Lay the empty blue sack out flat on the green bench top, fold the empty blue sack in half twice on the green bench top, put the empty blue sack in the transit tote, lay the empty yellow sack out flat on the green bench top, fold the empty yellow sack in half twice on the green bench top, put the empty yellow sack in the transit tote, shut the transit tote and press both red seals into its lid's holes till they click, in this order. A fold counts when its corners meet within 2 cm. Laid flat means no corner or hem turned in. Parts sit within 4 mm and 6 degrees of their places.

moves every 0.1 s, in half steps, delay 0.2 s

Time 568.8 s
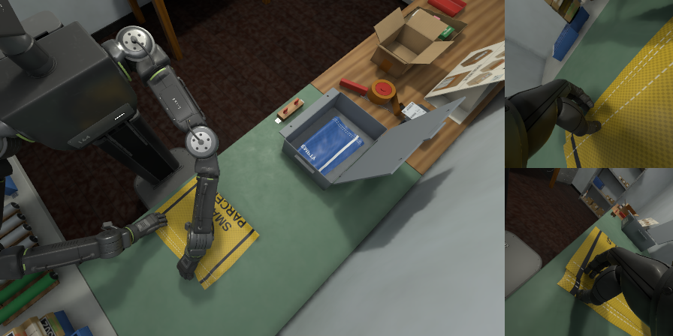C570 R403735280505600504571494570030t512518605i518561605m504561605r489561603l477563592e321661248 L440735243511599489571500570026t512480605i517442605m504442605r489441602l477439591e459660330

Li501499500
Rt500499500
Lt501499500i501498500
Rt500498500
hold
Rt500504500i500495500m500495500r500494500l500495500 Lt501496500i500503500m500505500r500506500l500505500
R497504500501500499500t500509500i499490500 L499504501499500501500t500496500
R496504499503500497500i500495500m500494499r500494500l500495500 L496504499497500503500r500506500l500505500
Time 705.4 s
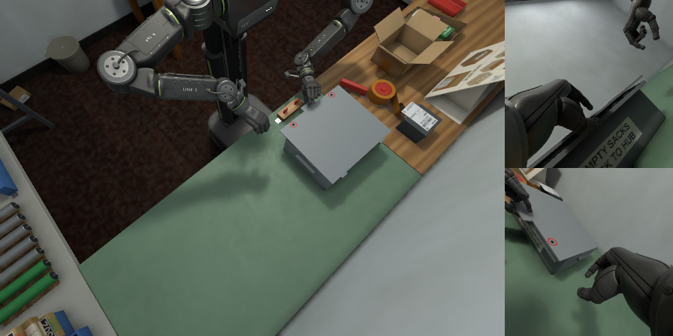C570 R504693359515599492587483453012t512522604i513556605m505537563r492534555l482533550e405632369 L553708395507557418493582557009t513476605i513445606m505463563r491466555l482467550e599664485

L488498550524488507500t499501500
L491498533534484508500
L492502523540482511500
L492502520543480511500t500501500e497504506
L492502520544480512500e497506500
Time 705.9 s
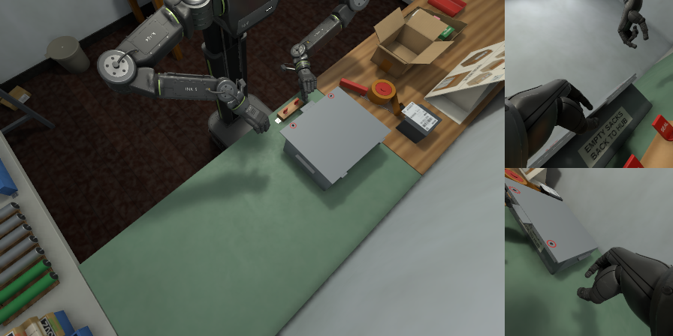C570 R504693359515598492587483453012t512522604i513556605m505537563r492534555l482533550e405632369 L551710405510565425489576564009t512475604i513445606m505463563r491466555l482467550e599666493

L490502521544480512500e493512499
L490502521544480512500e491514492
L492504520544480512500e487520490
L492504517543482511500e484524488
L495502514531488508500e487518490
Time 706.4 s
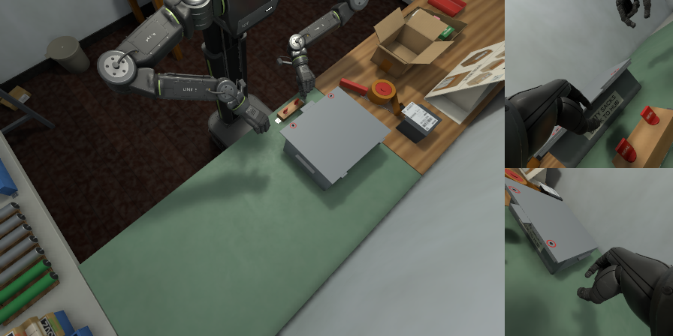C570 R504693359515598492587483453012t512522604i513556605m505537563r492534555l482533550e405632369 L550711410513585449474553581010t512476604i513445606m505463563r491466555l482467550e599667493

L496500510
hold
hold
hold
L500500500514500505500t500501500
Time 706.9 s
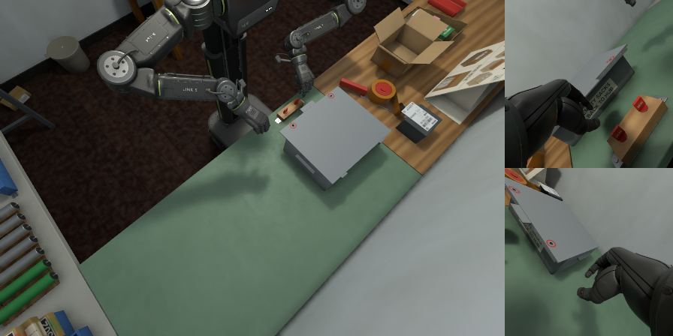C570 R504693359515599492587483453012t512522604i513556605m505537563r492534555l482533550e405632369 L549712412512594468465534587010t512476604i513445606m505463563r491466555l482467550e597670492

L501502499528500511500
L501504496540500516500e516464454
L500504494544498518500e521444437
L497504497540492519500e527406409
L493506499533484515500e522386391
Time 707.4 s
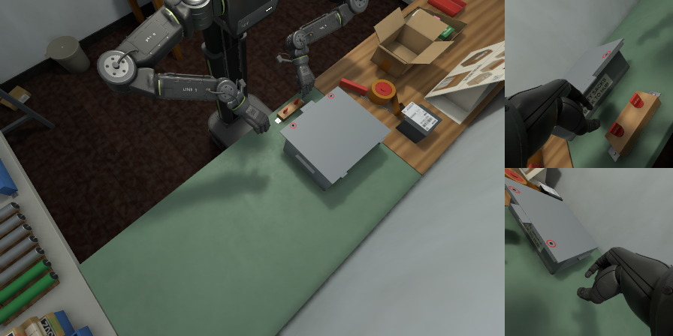C570 R504693359515599492587483453012t512522604i513556605m505537563r492534555l482533550e405632369 L549713412507598482464520591011t512477604i513445606m505463563r491466555l482467550e597668489

L490510504521472510500e505356360
L490512507511460505500e476336338
L490514510506452500500e446340331
L496514510503450497500e427362349
L500510508501462496500e436410396
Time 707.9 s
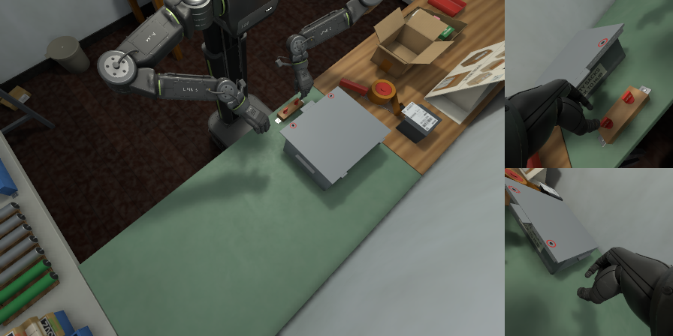C570 R504693359515599492587483453012t512522604i513556605m505537563r492534555l482533550e405632369 L546715413499600499450500586011t512477604i513445606m505463563r491466555l482467550e600647467

Le459450444
hold
hold
L500500503
hold
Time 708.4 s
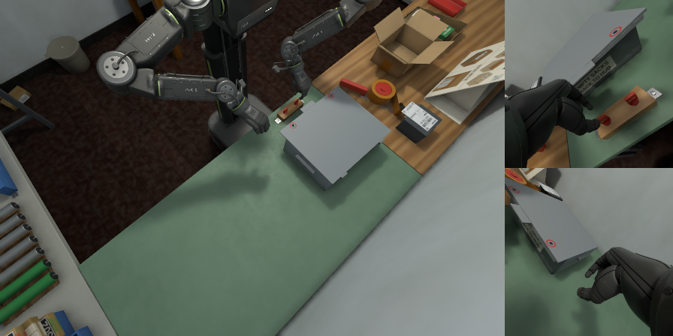C570 R504693359515598492587483453012t512522604i513556605m505537563r492534555l482533550e405632369 L546717414500600500433500575011t512477604i513445606m505463563r491466555l482467550e590629448

L499514501
L501540504
L503558506e497542497
L503564506e493548496
L501548504e494536497
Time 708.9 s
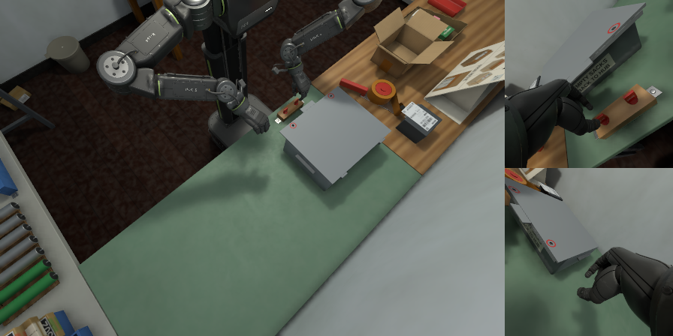C570 R504693359515598492587483453012t512522604i513556605m505537563r492534555l482533550e405632369 L546720414501600500433500575011t512477604i513445606m505463563r491466555l482467550e589631447

L500530503e496518496
L499512504499500501500
hold
L500500503
hold
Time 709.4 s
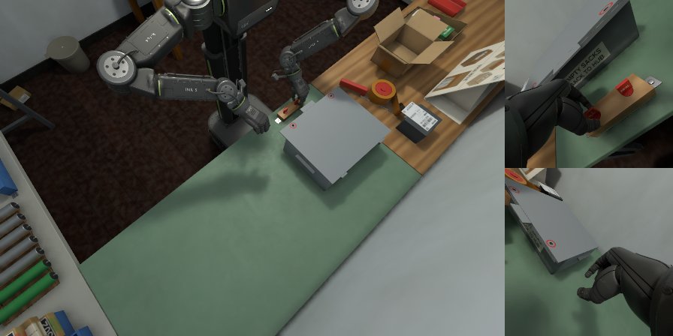C570 R504693359515598492587483453012t512522604i513556605m505537563r492534555l482533550e405632369 L546728414500600500433500575011t512477604i513445606m505463563r491466555l482467550e588637446

Lt500497500i500504500m501500500
Lt501495500i501506500
Li501507500
Lt500495500i501507500
Lt500496500i501506500
Lt500496500i501507499
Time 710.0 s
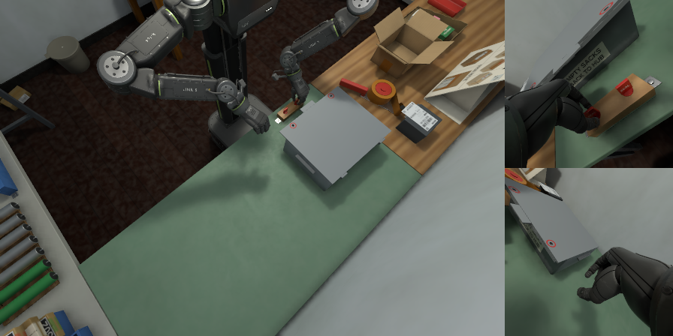C570 R504693359515599492587483453012t512522604i513556605m505537563r492534555l482533550e405632369 L546728414500600500433500575004t513473604i513450606m506463563r491466555l482467550e588637446

Lt500495500i500504499
Lt500495500i500502499
Lt500496499i501507498
Lt501490496i503515495m500500497r500500498l500500498
Lt502484493i504521491
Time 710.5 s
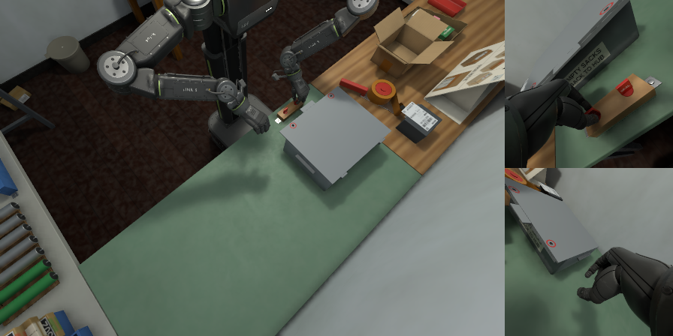C570 R504693359515599492587483453012t512522604i513556605m505537563r492534555l482533550e405632369 L546728414500600500433500575000t513469605i514454606m506463563r491466555l482467550e588637446

Lt502483492i503521490r501500497l501500498
Lt503482492i501520490m500500497l501499498
Lr500500498
Li503519491m500500497r500500498l500500498
Lm500500497r500500498l500500498
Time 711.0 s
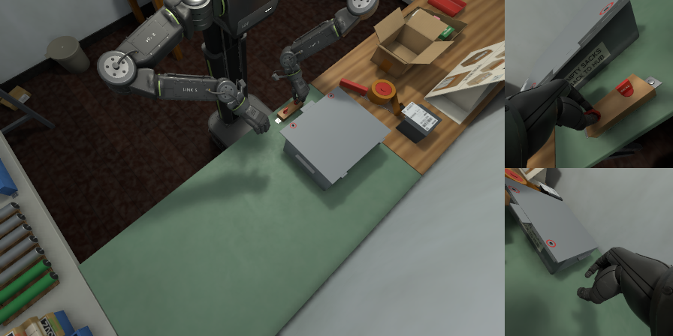C570 R504693359515599492587483453012t512522604i513556605m505537563r492534555l482533550e405632369 L546728414500600500433500575000t511468604i514457606m506463559r492466553l483467548e588637446

hold
Lt505482493i503520491m500500498r500500498l500500498
Lm500500498r500500498
Rt500501500i500499500 L499476504
L500438503
